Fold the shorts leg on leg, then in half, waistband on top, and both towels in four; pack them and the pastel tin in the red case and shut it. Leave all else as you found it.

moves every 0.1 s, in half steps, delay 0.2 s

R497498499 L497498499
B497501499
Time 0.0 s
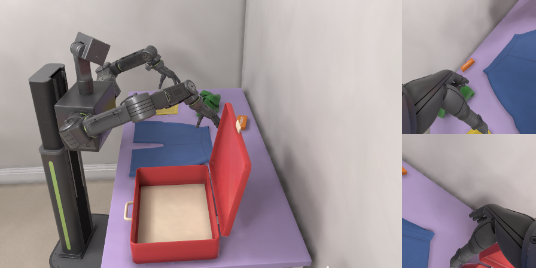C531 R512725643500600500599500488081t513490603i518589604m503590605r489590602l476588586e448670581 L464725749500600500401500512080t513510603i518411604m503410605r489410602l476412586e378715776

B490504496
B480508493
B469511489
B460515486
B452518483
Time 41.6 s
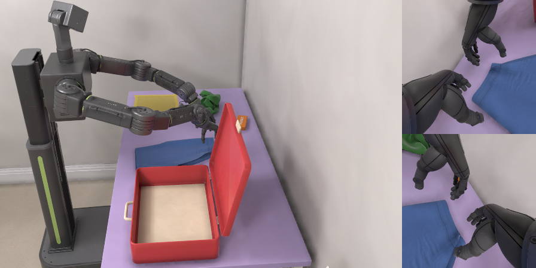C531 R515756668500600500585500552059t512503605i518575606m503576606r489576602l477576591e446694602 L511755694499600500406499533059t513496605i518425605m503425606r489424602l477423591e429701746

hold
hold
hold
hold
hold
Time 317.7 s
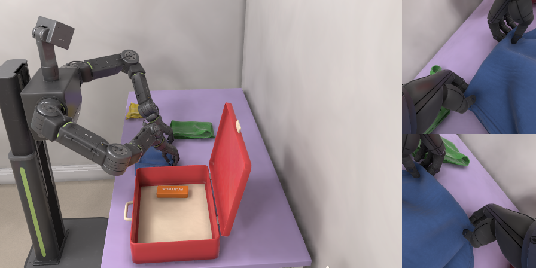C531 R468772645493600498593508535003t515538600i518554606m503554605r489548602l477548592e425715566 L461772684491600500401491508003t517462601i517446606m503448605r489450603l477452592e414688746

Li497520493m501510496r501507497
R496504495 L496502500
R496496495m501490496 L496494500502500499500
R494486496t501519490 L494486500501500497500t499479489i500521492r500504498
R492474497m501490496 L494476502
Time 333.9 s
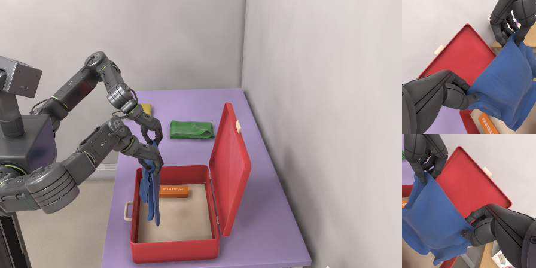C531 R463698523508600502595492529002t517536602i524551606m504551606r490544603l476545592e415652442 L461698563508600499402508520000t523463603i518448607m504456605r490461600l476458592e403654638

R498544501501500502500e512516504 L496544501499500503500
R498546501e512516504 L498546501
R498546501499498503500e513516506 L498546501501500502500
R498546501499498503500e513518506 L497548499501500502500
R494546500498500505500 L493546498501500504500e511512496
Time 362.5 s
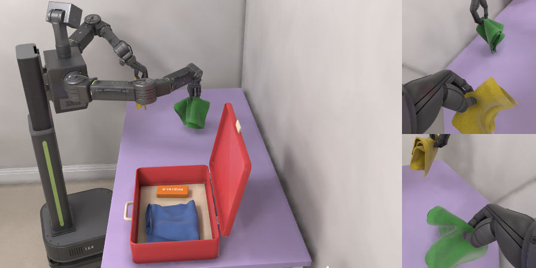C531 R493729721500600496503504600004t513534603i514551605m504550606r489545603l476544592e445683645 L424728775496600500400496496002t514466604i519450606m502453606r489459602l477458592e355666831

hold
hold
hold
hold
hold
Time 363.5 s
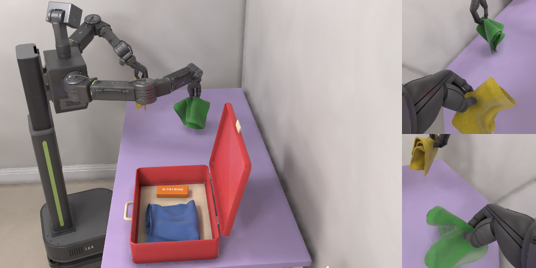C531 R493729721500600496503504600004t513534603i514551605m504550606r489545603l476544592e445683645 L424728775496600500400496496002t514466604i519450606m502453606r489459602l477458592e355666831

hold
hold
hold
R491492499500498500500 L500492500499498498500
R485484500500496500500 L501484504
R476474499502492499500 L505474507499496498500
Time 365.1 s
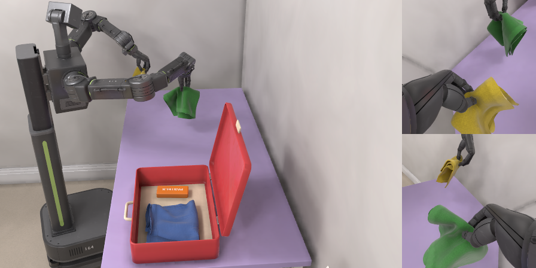C531 R479713722501600499483501599003t514535603i514551606m504550606r489544602l476544592e443676639 L428713780499600499401499487002t514466604i519450606m502453606r489459602l477458592e350660830

R463458499501486502500 L510460513
R468466500500488500500 L506466510499494498500
R474472500502490499500 L505472507
R483482500 L501482504500496500500
R491490499501496502500 L501490502
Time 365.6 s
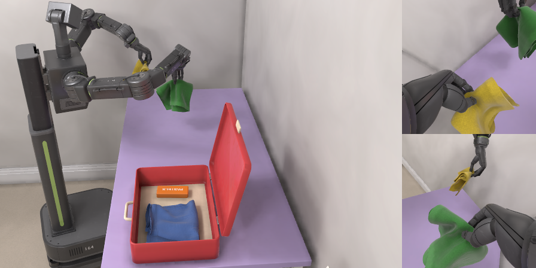C531 R472704722500600499473501596003t514535603i514551606m504550606r489544602l476544592e442673639 L431704783500600500401500483002t514466604i519450606m502453606r489459602l477458592e350658829

hold
hold
Lm502510495
hold
hold
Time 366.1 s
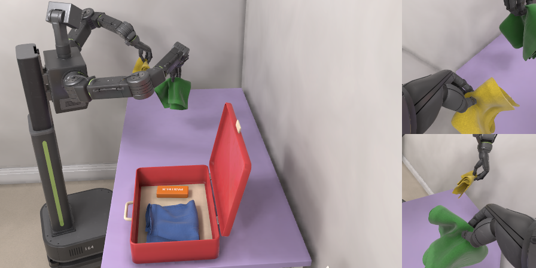C531 R471703722499600500470500596003t515535603i514551606m504550606r489544602l476544592e442673639 L431703784500600500402500482002t514466604i519451606m502453606r489459602l477458592e350657829

hold
hold
hold
hold
hold
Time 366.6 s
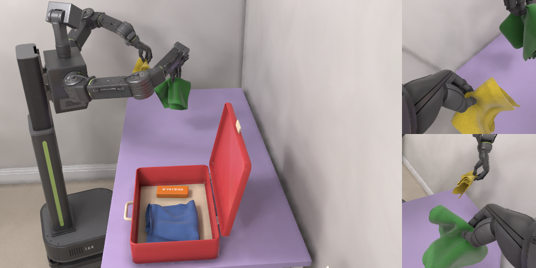C531 R471703722499600500470500596003t515535603i514551606m504550606r489544602l476544592e442673639 L431703784500600500402500482002t514466604i519451606m503452606r489459602l477458592e350657829

hold
hold
hold
B500499500
B499495498
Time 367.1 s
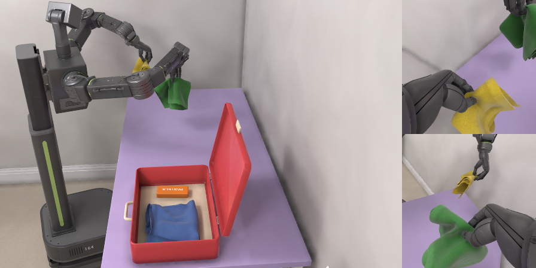C531 R471703722499600500470500596003t515535603i514551606m504550606r489544602l476544592e442673639 L431703784500600500402500482002t514466604i519451606m503452606r489459602l477458592e350657829

B498488496
B497480494
B496473492
R499500492502500499500 B494467489
B493461487
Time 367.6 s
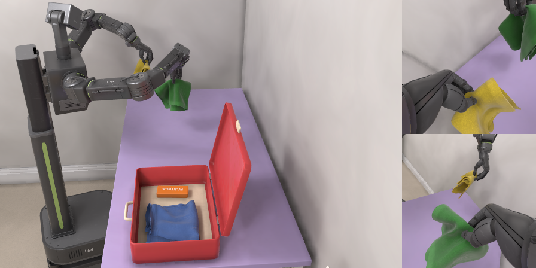C531 R472703712500600500472500596003t514535603i514551606m504550606r489544602l476544592e442673629 L434703775500600499401500483002t514466604i519450606m503452606r489459602l477458592e354657821

R497498497 B492455485
B491449483
B490444482
B489440481
B488436479
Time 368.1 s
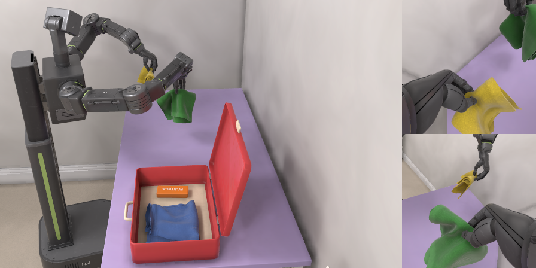C531 R477703680500600500478500597003t514535603i514551606m504550606r489544602l476544592e443673598 L443703744500600499401500489002t514466604i519450606m503452606r489459602l477458592e365657795

B487433478
B487431477
B487430477
B487428476
B487428476
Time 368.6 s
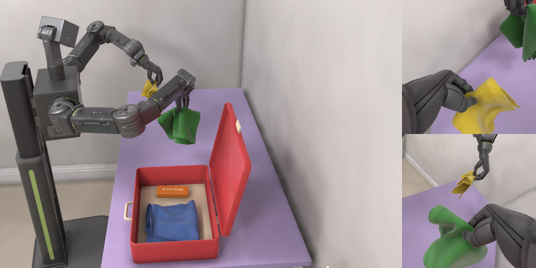C531 R481703631500600500486500599003t514535603i514551606m504550606r489544602l476544592e440673554 L452703699500600500400500497002t515466604i519450606m503452606r489459602l477458592e378657756

B487429477
B487430477
Rm500489495 B487432478
B488434478
B489438480
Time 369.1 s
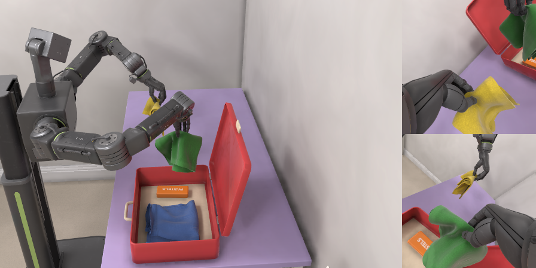C531 R481703581500600500494500600003t513535603i514551606m504550606r489544602l476544592e433673507 L458703650500600500400500506002t515466603i519450606m503453606r489459602l477458592e389657714

B489442481
B490447483
B491452484
Rr501498500 B493457486
B494463488
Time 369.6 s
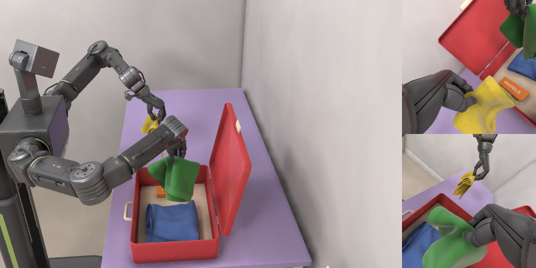C531 R477703541500600501501499600003t513535603i513551606m503550606r489544602l476544592e425673471 L459703611500600500401500513001t515466603i519450606m503453606r489459602l477458592e395657680

B495470490
B496477492
B497484495
B498491498
hold
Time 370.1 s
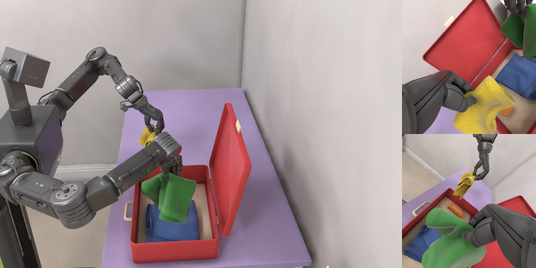C531 R475703521500600501505499600004t513535603i513551606m503550606r489544603l476544592e420673453 L459703592500600500401500516001t515466603i519450606m503453606r489459602l477458592e397657663

hold
hold
hold
hold
hold
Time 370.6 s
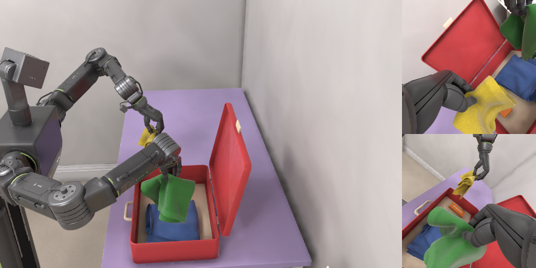C531 R475703521500600500505500600004t513534603i513551606m503550606r489544603l476544592e419673452 L459703592500600500401500516001t515466603i519450606m503453606r489459602l477458592e397657662

hold
hold
hold
hold
hold
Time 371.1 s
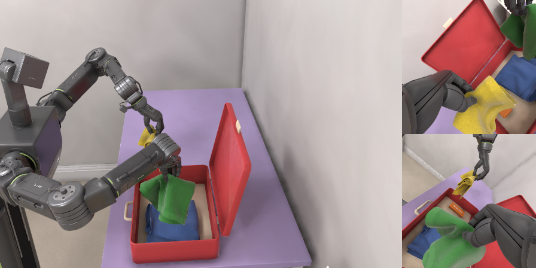C531 R475703521500600500505500600004t513534603i513551606m503550606r489544603l476544592e419673452 L459703592500600500401500516001t515466603i519450606m503453606r489459602l477458592e397657662

hold
hold
hold
hold
hold
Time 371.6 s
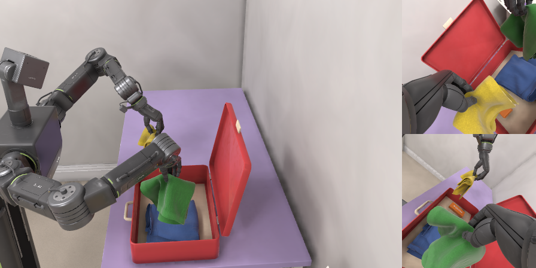C531 R475703521500600500505500600004t513534603i513551606m503550606r489544603l476544592e419673452 L459703592500600500401500516001t515466603i519450606m503453606r489459602l477458592e397657662

hold
hold
hold
hold
hold
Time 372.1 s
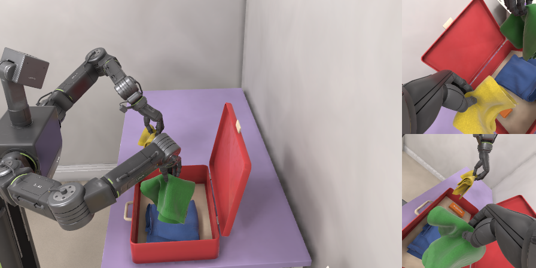C531 R475703520500600500505500600004t513534603i513551606m503550606r489544603l476544592e419673452 L459703592500600500401500516001t515466603i519450606m503453606r489459602l477458592e397657662

hold
hold
hold
hold
hold
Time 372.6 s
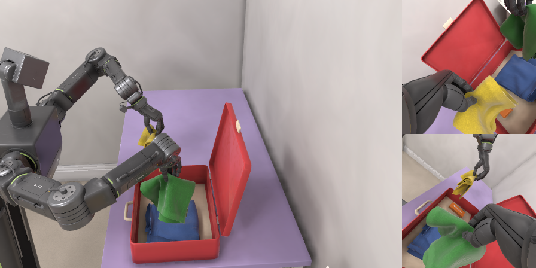C531 R475703521500600500505500600004t513534603i513551606m503550606r489544603l476544592e419673452 L459703592500600500401500516001t515466603i519450606m503453606r489459602l477458592e397657662

hold
hold
hold
hold
hold
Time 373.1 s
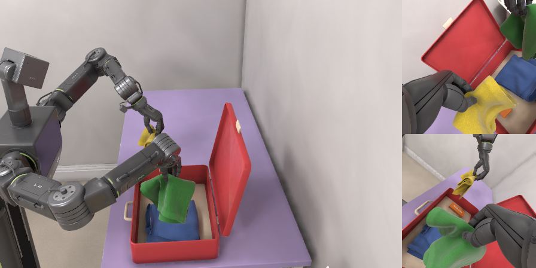C531 R475703521500600500505500600004t513534603i513551606m503550606r489544603l476544592e419673452 L459703592500600500401500516001t515466603i519450606m503453606r489459602l477458592e397657662

hold
hold
hold
hold
hold
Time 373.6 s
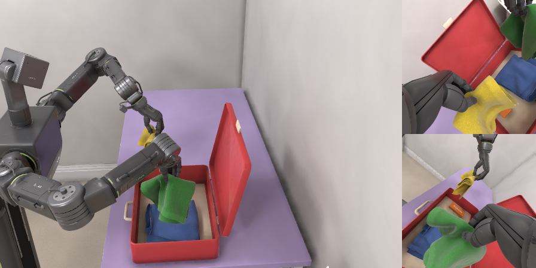C531 R475703521500600500505500600004t513534603i513551606m503550606r489544603l476544592e419673452 L459703592500600500401500516001t515466603i519450606m503453606r489459602l477458592e397657662

hold
hold
hold
hold
hold
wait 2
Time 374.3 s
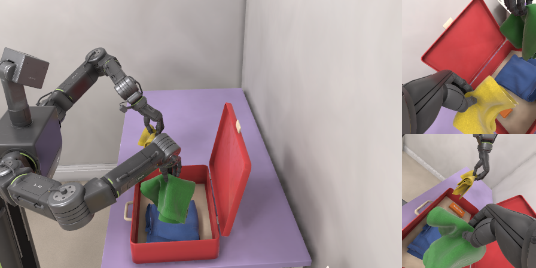C531 R475703521500600500505500600004t513534603i513551606m503550606r489544603l476544592e419673452 L459703592500600500401500516001t515466603i519450606m503453606r489459602l477458592e397657662

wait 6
R496504500500498500500 L498498505
R496512500 L496498512
R494518500497496499500 L495498521500498500500
R494522502497494499500 L494498528
R494524502497494499500 L494498535
R493528503498492501500 L494500539500498500500
R493532503496492500500 L494500543
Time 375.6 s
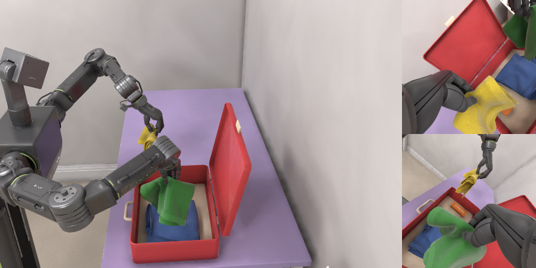C531 R474706521500600499501501600004t513534603i513551606m503550606r489544603l476544592e420675452 L458703596500600500401500515001t515466603i519450606m503453606r489459602l477458592e395659665

R493534505496492500500 L492500546500496500500
R493536505496492500500 L492498550
R494540507496490500500 L493498552
R494542507496490500500 L493498552502498499500
R495544509496490500500 L493498552502496499500
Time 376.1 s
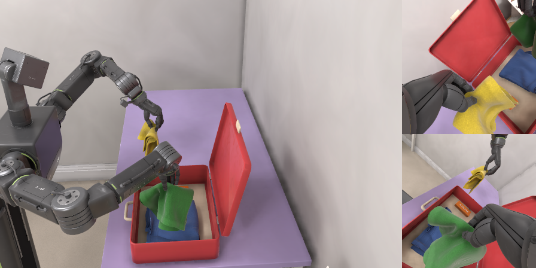C531 R473714521500600497496503600003t513534603i513551606m503550606r489544603l476544592e421678452 L457703606500600499401500514001t515466603i519450606m503453606r489459602l477458592e389664670

R496546512496492500500e512508515 L493498552
R498546516496496500500e512508515 L492498550e468516517
R498544522495498498500 L493498548501498502500
R496542527495500498500 L492498544501498502500
R497540536496502500500 L494498539500496500500
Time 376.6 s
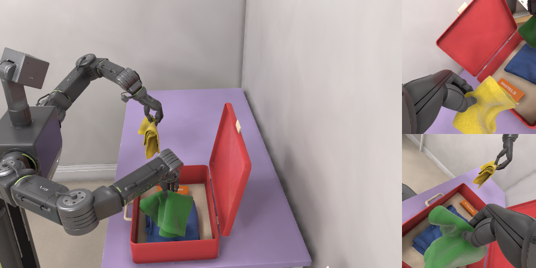C531 R473723524501600493491507599003t514534603i513551606m503550606r489544603l476544592e423680455 L456703616500600500401500512001t515466603i519450606m503453606r489459602l477458592e382668675

R498536539496502500500 L494500535
R501530547 L494498528
R503528551497502499500 L496498523
R502528553 L497498514
R503530551
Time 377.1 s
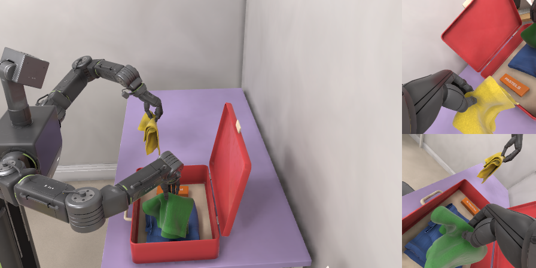C531 R473731533501600490491510599003t514534603i513551606m503550606r489543603l476544592e427683460 L455703623500600500400500510001t515466603i519450606m503453606r489459602l477458592e377671677

R504530548
R503532546e520512539 L497498499
R503532546e517508538
R504530543
R504530542
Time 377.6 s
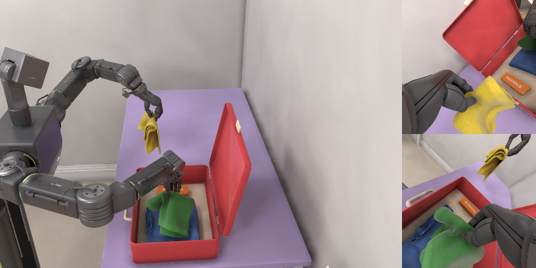C531 R474737543501599490492510599003t514534603i513551606m503550606r489543603l476544592e431685468 L455703624500600500400500510002t515466603i519450606m503453606r489459602l477458592e377672677

R504530542
R503530540500502500500
R502528538
R501526536
R502526533
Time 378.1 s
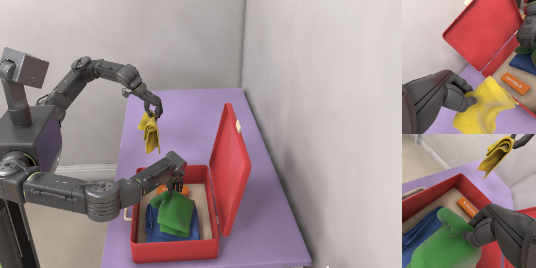C531 R475744551500599490492510599003t514534603i513551606m503550606r489543603l476544592e434688476 L455703624500600500400500510002t515466603i519450606m503453606r489459602l477458592e377672677

R502524532499502498500
R501522530
R500520528
R500520526
R501518523
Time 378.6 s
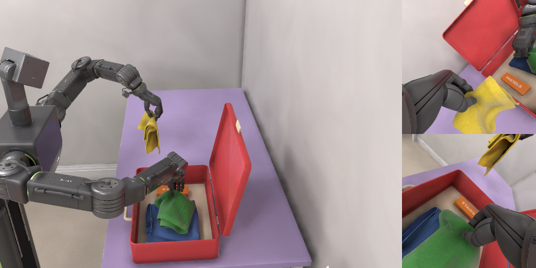C531 R476749558501599489493511599003t513534603i513551606m503550606r489543603l476544592e435691482 L455703624500600500400500510002t515466603i519450606m503453606r489459602l477458592e377672677

R500516522502502499500
R500512517
R499510513
R499506509
hold
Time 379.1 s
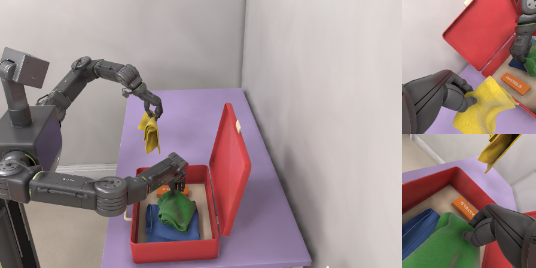C531 R477752563501599490494510599003t513534603i513551606m503550606r489543603l476544592e436693486 L455703624500600500400500510002t515466603i519450606m503453606r489459602l477458592e377672677

hold
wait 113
R497490493 L498498490
R497480486 L498498484500498500500
R497470477500498500500e498480484 L499498475
R497464471 L498498468
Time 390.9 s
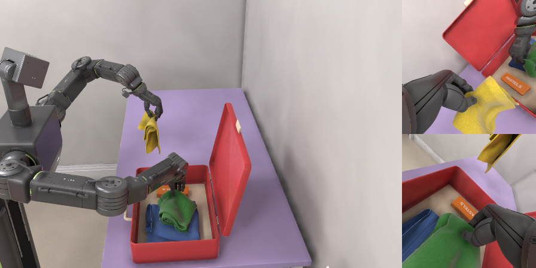C531 R477752563501599490494510599003t513534603i513551606m503550606r489543603l476544592e436693486 L455703624500600500400500510002t515466603i519450606m503453606r489459602l477458592e377671677

R497456465 L501498463500498500500
R497450460503498501500 L501498459500496500500
R496444457 L501500452
R495440450503500501500 L501500448500496500500
R494436446503502501500 L502500445500496500500
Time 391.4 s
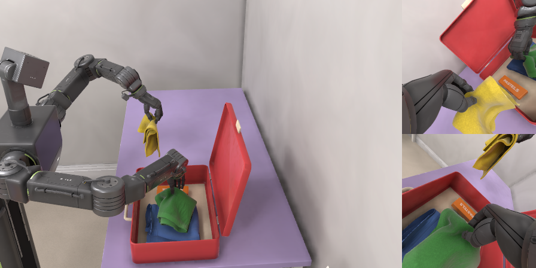C531 R477743556501600491493509599003t513534603i513551606m503550606r489543603l476544592e435688479 L456703617500600500400500508002t515466603i519450606m503453606r489459602l477458592e382668675

R495432444504504500500 L503500443500496500500e540466471
R494432440504506500500e480470450 L502502441500496500500
R493430438504506500500e474470446 L504502440500494500500
R492428436504506500500e473468448 L504504440500494500500
R494428436504508500500 L504506440500494500500
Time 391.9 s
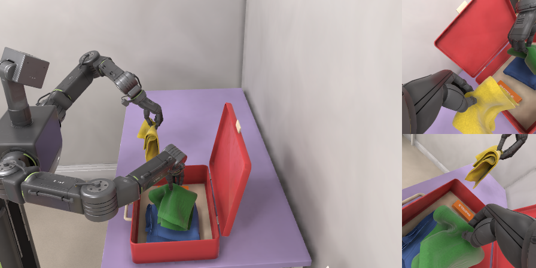C531 R476730545501600493496507600003t513534603i513551606m503550606r489543603l476544592e431683469 L457703605500600500400500505002t515466603i519450606m503453606r489459602l477458592e390662669

R495430438504508500500 L504508440500494500500
R495434438504510500500 L505512442500494500500
R494436440504512500500 L505514447499494498500e540468454
R494440442504514500500 L504516449499494498500e533462453
R495444444503514501500 L503516454e531466453
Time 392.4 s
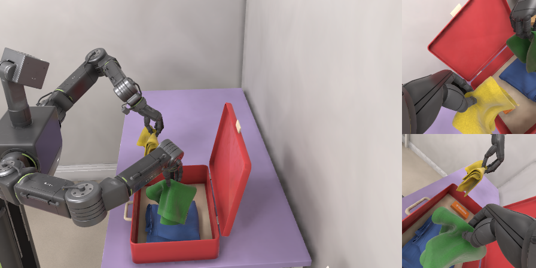C531 R475716533500600497502503600003t513534603i513551606m503550606r489544603l476544592e425678458 L458705594499600500400499500002t515466604i519450606m503452606r489459602l477458592e399656661

R495448448503512501500 L505516457500496500500
R495454455503510501500 L504514462500496500500
R495460461502510499500 L504514466500496500500
R495466465502508499500 L502512471500496500500
R495472472502508499500 L502510478
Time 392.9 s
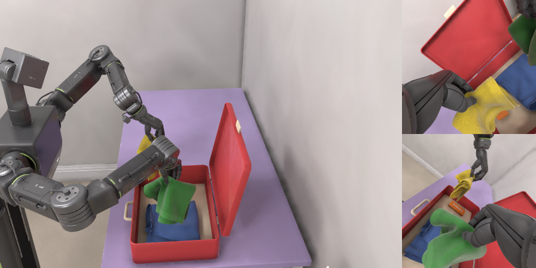C531 R474706522500600499510501600004t513534603i513551606m503550606r489544603l476544592e419675452 L460709585500600500400500497002t515466604i519450606m503452606r489459602l477458592e405651653

R497480482
L500502494
hold
hold
hold
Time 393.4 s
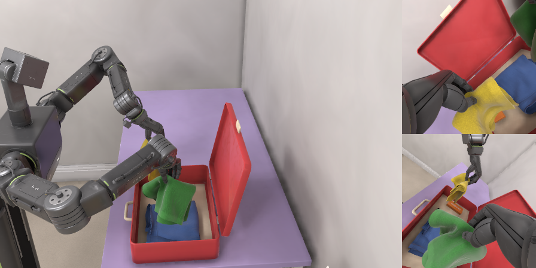C531 R474703519500600500513500599004t513534603i513551606m503550606r489544603l476544592e417674450 L460710582500600500400500496002t515466604i519450606m503452606r489459602l477458592e407651650

hold
hold
L496498501
hold
hold
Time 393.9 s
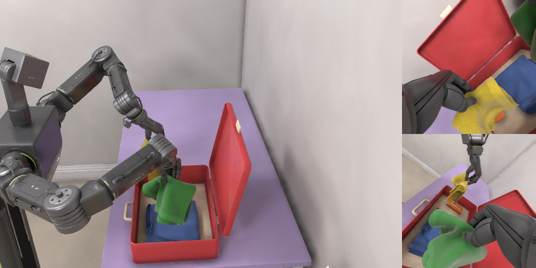C531 R474703519500600500513500599004t513534603i513551606m503550606r489544603l476544592e417674450 L460710582500600500400500496002t515466604i519450606m503452606r489459602l477458592e407651650

hold
L497506499500498500500
L499514496
L497524493
L498528490501498502500
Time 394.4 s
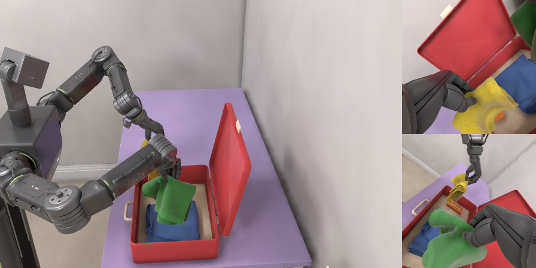C531 R474703519500600500513500599004t513534603i513551606m503550606r489544603l476544592e418674450 L460711582500600500400500496002t515466604i519450606m503452606r489459602l477458592e408651650

L498534490
L498538490499496503500
L498544490499496503500e521512483
L498546490499496503500
L500550494499496503500
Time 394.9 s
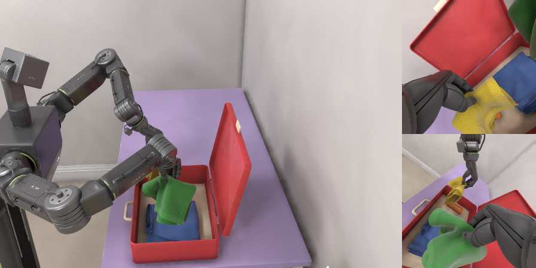C531 R474703519500600500513500599004t513534603i513551606m503550606r489544603l476544592e418674450 L460718580498600500400498494002t515466604i519450606m503452606r489459602l477458592e411654647

L500554496499496503500
L504558499500498504500
L511560500
L518560502500500504500
L527556502e523532487
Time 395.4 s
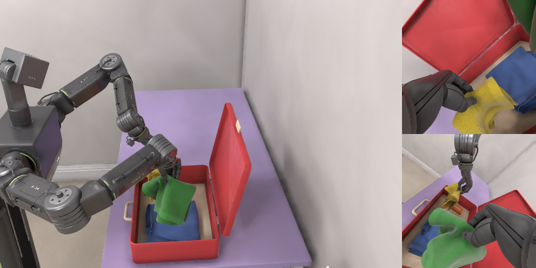C531 R474703519500600500513500599004t513534603i513551606m503550606r489544603l476544592e418674450 L461730579496600500400496492002t514466604i519450606m503452606r489459602l477458592e416659645

L536550503e521528483
L542546503499500503500e522526480
L546544503
L548542502
L546544503
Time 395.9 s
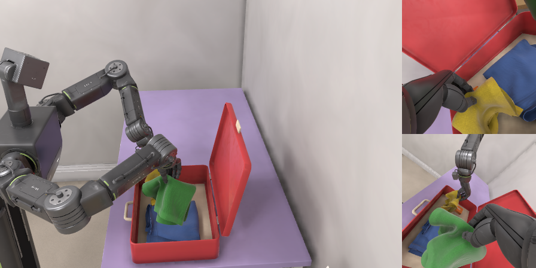C531 R474703519500600500513500599004t513534603i513551606m503550606r489544603l476544592e417674450 L469740579493600500401493492002t514466604i519451606m503453606r489459602l477458592e420664642

L545542504
R496498501 L540538503
L538536502
L533534502
L531530503
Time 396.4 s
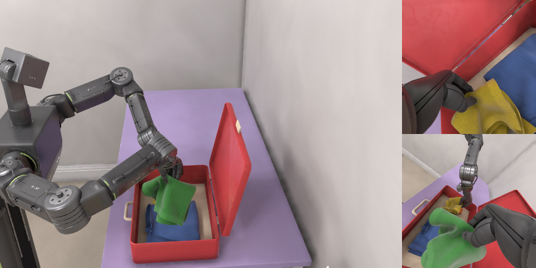C531 R474703519500600500513500599004t513534603i513551606m503550606r489544603l476544592e417674449 L478749579493600500401493492002t514466604i519451606m503453606r489459602l477458592e424671639

R498498501 L529528502
L527524502
L522520502
L516516502e509510484
L509510501
